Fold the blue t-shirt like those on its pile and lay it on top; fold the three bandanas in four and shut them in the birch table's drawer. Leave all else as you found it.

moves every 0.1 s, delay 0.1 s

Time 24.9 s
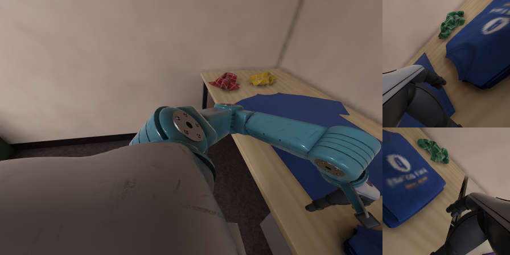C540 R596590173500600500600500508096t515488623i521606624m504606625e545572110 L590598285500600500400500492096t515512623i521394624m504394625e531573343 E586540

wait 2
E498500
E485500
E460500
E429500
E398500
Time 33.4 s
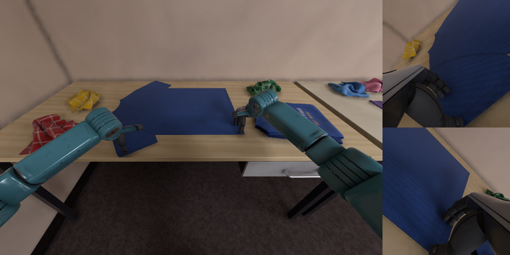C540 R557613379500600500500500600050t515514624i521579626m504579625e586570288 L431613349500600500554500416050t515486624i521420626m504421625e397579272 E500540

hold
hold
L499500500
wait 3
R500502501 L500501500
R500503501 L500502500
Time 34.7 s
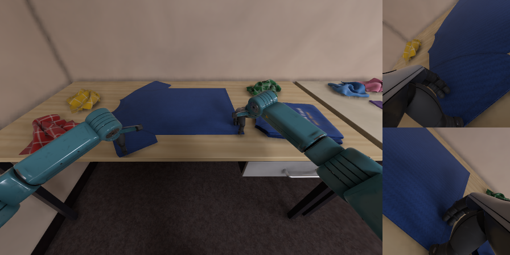C540 R557614380500600500500500600050t515514624i521579626m504580625e585570288 L431613349500600500554500416050t515486624i521420626m504421625e397579272 E500540

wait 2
R500501500
hold
Ri501501500
hold
Rm499500501
hold
R500502500
R500503500 L500502500
R500504499 L500503500
hold
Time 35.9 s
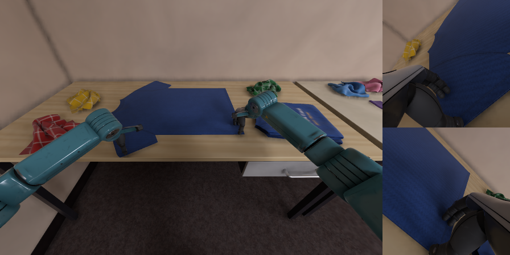C540 R556614380500600501500499600050t515514624i522580626m503579626e585571288 L431614349500600501554500416051t515486624i521420626m504421625e397579272 E500540

Ri499499500m501500500
hold
Li501501499
R500503500
Rt500502500i500498500m500498500 Lt500498500i500503500m500502500
R500503500500500500500t500505500i500497500 L500502500500500501500t500494500m500501500
R500503499501500500500t500510499i500494499m500497499 L500502500501500501500t500489499i499506500m500503500
R500503499501500500500t501512498i500492499m500496499 Lt501485498i500508499m500504499
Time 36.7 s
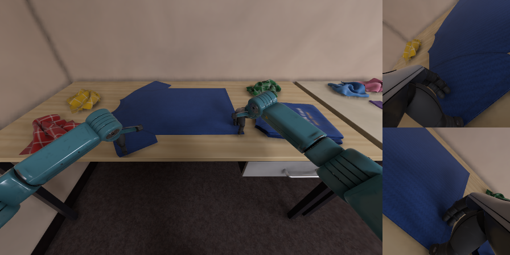C540 R557614380500600502500498600046t515517624i521578626m504578625e586571288 L430614349500600501554501416047t515484624i521422625m504422625e397579272 E500540

Rt501508499m500496500 Lt501489498m500505499
Rt500503500i500497500 Lt500496500m500504500
Rt500499501m500498501 Lt500501501
Lt500503501
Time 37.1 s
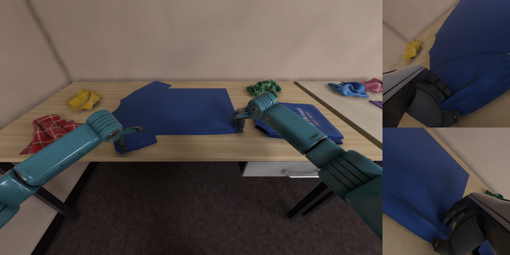C540 R556614380500600503500497600033t516525624i521572625m504574625e586572288 L430614349499600502554502416030t516473623i521429624m504427625e397579272 E500540

Rt500498500m500498500 Li500500501m500502501
Rt500498500m500499500 Lt500503501m500501500
Rt500497500i500501500 Lt499505501i500498501m499500500
Rt500495501i500502501m500501501 Lt499507501i500496500m500498500
Rm500502501 Lt500507501
Rt500495501i500502501 Lt500507500i500496500m500498500
Ri500502500 Lt500506500m500498500
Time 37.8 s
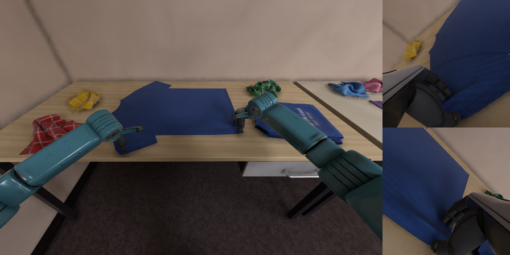C540 R556614380500600503500497600038t515521624i521574626m504574625e586572288 L430614349499600502554502416037t515478624i521426625m504426625e397579272 E500540

Rt499499500i500499499m500499500 Lt500501500i500501500m500501500
Lt500498500i500501500m500501500
Lt501492500i500504500m500502500
Rt500502500 Lt501487498i500507499m500504499
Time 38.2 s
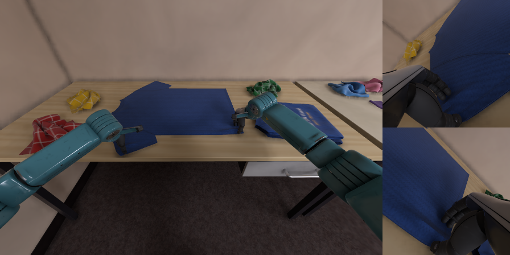C540 R556614380500600503500497600038t515520624i521573625m504573625e586571288 L430614349499600501554502416038t515479624i521426625m504426625e397579272 E500540

Rt500506499i500497500m500498500 Lt501487498i500508499
Rt500509499i500495500 Lt500492498i500505499m500504499
Rt501512498i500493499m500496499 Lt500497500i500503500m500503500
Rt501515497i500490498m500494499 Lt500501501i500501500
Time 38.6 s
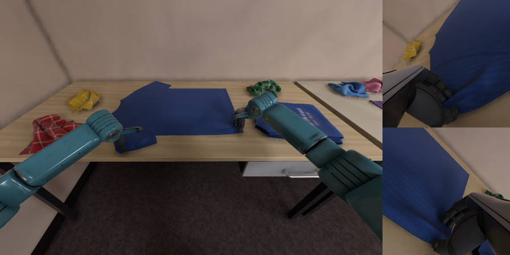C540 R556614380500600503500497600028t516528623i521570625m504572625e586571288 L430614349499600502554502416021t516467622i521433624m504430624e397579272 E500540

Rt501516495i500488497m500493498 Lt500498500i500503500m500503500
Rt501511497m500494499 Lt500496499i500504499m500503500
Rt501509497i500492498m500494499 Lt501491498i500507499m500505500
Rt500504499i500496499m500496500 Lt501491498i500507499
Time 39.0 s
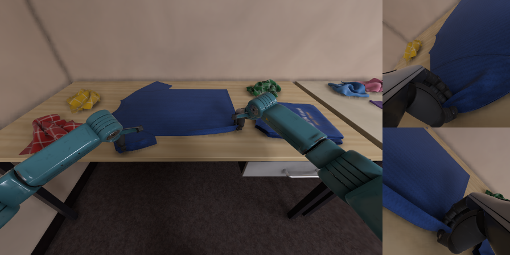C540 R556614380500600502500498600005t517542620i521560623m504564623e586572288 L430614349499600502554502416014t516464622i521437624m504434624e397579272 E500540

Rt500506498i500494499m500496500 Lt501488496i499509497m500506498
Rm500497500 Lt501490497i499509498m500506499
Rt501510496i499490497m500495499 Lt501488496i499510497m500506499
hold
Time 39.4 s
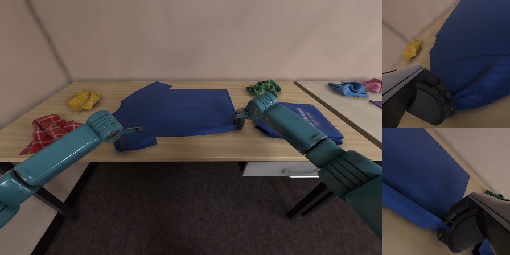C540 R557614380500600502500498600002t517542620i521559623m504560623e586572288 L430614349499600502554502416004t516459621i520440624m504440624e397579272 E500540

Rt501513495i499489496m500495499 Lt502484493i500513495m500506498
Rt501514495i500488496
Rm500495499 Lt502483493i500514495m500506498
Rt501515494i500487495m501494498
Ri499486495 Lt502483493i499514495
Rt501516493 Lt502482492i499515495m500506498
Rm500494498
Ri499485495 Lt502481492i499516494
Lm501506498
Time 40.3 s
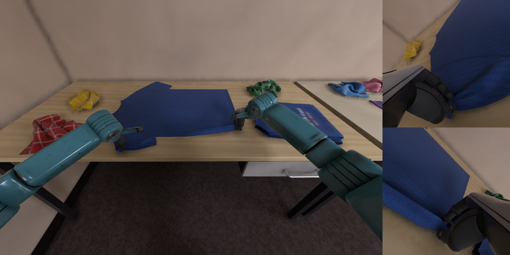C540 R557614380500600503500497600001t517542621i522558625m504557624e586572288 L430614349499600502554502416001t516458622i522441625m504442624e397579272 E500540

Rt501517493m500494498
Ri499485494m500494498 Lt502480491i498516494m500507497
Rt501518492m500493497 Lm500507497
Rt501519492i498484494
Li499517493
Lm500507497
Ri500483493
Rm501493497
hold
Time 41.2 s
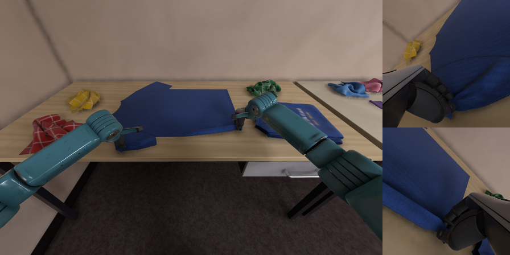C540 R556614380500600503500497600001t517542622i521559625m504557624e586571288 L431614349499600502554502416001t516458622i521441625m504443624e397579272 E500540

Lt502479491
Rt501520491
R500501499 L500499499
R500498497 L500497497m501508497
R500495495 L500492495i499518493
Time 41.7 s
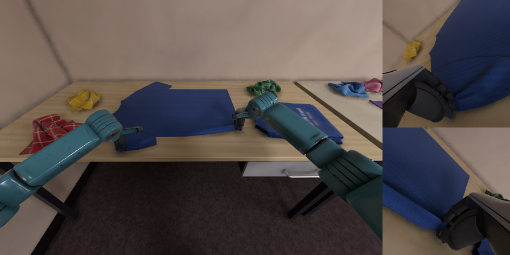C540 R557614379500600502500498600000t518542622i522559625m505557624e587571287 L431613348499600501554502416001t516458623i521441625m504443625e397579272 E500540

R500491492m500492497 L500489493e495493500
R500492490 L500490490
R500495487 L500495487t502478490
R500499485 L501499485m500508496
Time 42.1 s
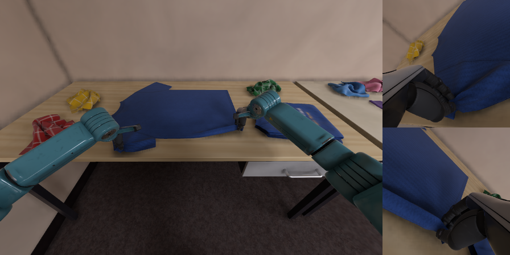C540 R557611375500600502500498600000t518542622i522558625m505557625e591572285 L431610344499600502554502416001t516458623i522442625m505443625e394578271 E500540

R500500484 L500499485
R500499485 L499499484
R500499485 L500499485
R500500485 L500499485
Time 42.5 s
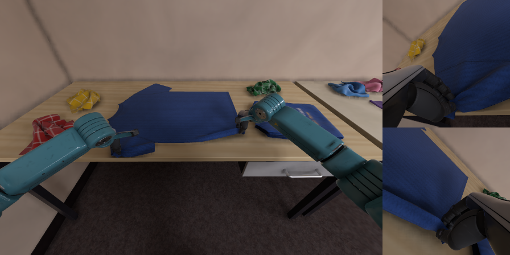C540 R557610368500600503500497600000t518542622i522558625m505557625e596574282 L431609337499600502554502416001t516458623i522442625m504443625e391578267 E500540

R500500485 L500500485
R500500484 L500499484
R500499484 L500499484
R500499485 L500499485
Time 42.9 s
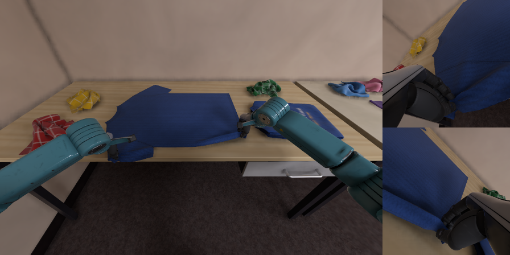C540 R557610361500600503500497600000t518542622i522558625m505557625e601575278 L431609330499600502554502416001t516458623i522442625m504443625e389578264 E500540

R500500485 L500499485
R500500485 L500499485
R500499485 L500500485
R500499485 L500499485
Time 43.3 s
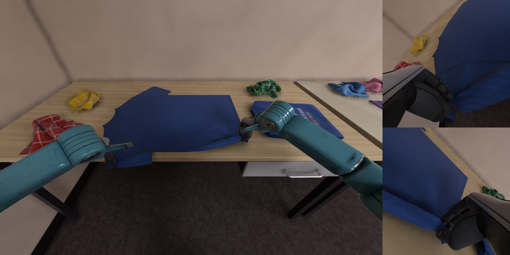C540 R557610355500600503500497600000t518542622i522558625m505557625e604576275 L431609325499600502554502416001t516458623i522442625m504443625e387579261 E500540

R500500485 L500499484
R500500487 L500500487
R501500490 L500500490
R500500494
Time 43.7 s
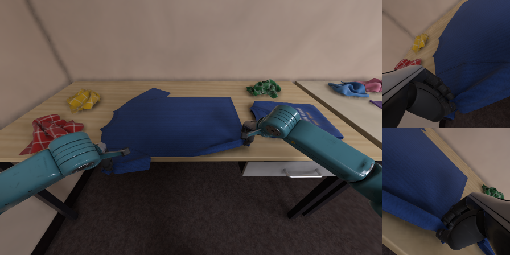C540 R557610350500600502500498600000t518542622i522558625m505557625e607576273 L431608319499600502554502416001t516458623i522442625m504443625e385578259 E500540

R500500498 L500500498
Le499497502
hold
hold
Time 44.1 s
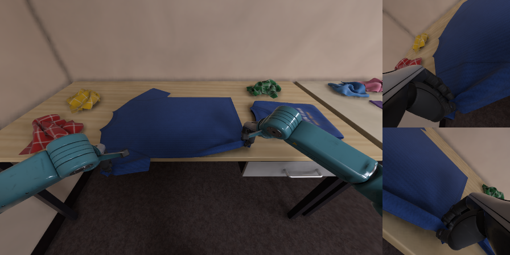C540 R557610349500600502500498600000t518542622i522558625m505557625e607576272 L431608319499600501554502416001t516458623i522442625m504443625e384577259 E500540

hold
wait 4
R500499501499500500500 L500496502499501500500
R500498502498500500500 L500492506499502500500
R500497503497500500500 L500487510498503499500
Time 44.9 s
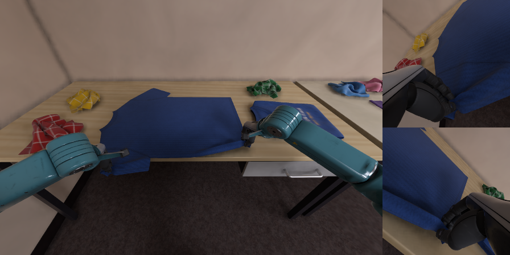C540 R557609350500600501500499600000t518542622i522558625m505557625e607575273 L431607319499600501554501416001t516458623i522442625m504443625e385577260 E500540

R500496504497500500500 L500484512497504499500
R500496504496500500500 L500482513498505498500
R500496504496500500500 L500482514498505498500
R500496504496500500500 L500482514497505499500
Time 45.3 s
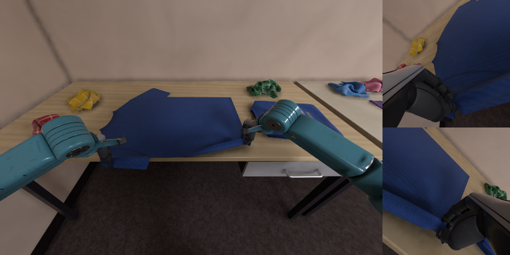C540 R557608351500600495500505600000t518542622i522558625m505556625e605574276 L431599325502600497548497412001t516458623i522442625m504443625e386574263 E500540

R500495505496500500500 L500482514497505499500
R500496505496500500500 L500483514498505498500
R500496505496500500500 L500482514498505498500
R500496504496500500500 L500482514497505499500
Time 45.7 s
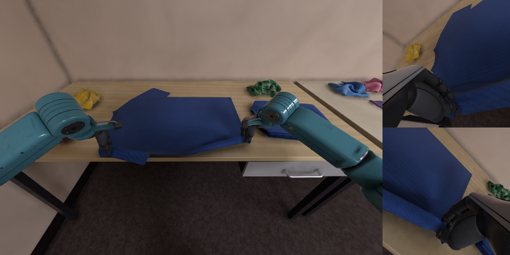C540 R557606353500600490500510600000t518542622i522558625m505556625e603572279 L431593330503600493542492410001t516458623i522442625m504444625e388570268 E500540

R501496505496500500500 L501484514497505499500
R501497506496500500500 L500486516497506499500
R500497506497500500500 L500487518497507499500
R500497506497500500500 L500488520497507499500
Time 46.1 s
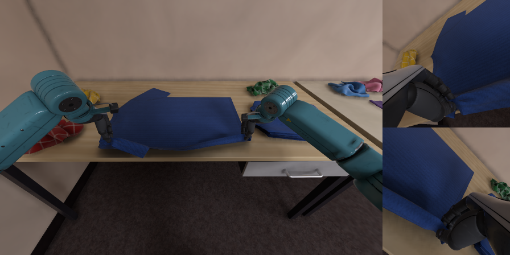C540 R557605355500599484500516599000t518542622i522558625m505556625e600570281 L431586336504599488534487407001t516458623i522442625m504444625e391567273 E500540

R500497506497500500500 L501489520498507499500
R500497506497500500500 L500489519498507499500
R500497506498500500500 L500489519497507499500
R500498506497500500500 L500488519497507500500
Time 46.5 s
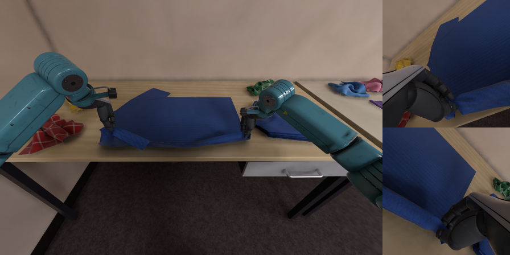C540 R557603357500598480500520598000t518542622i522558625m505556625e597568284 L431581345504598483523482404000t516458623i522442625m504444624e395563279 E500540

R500497507497500500500 L501488520497508500500
R500497507497500500500i498482493 L500489520497507499500
R500497506498500500500 L500489519498507499500
R500497505498500500500 L500491515498506499500
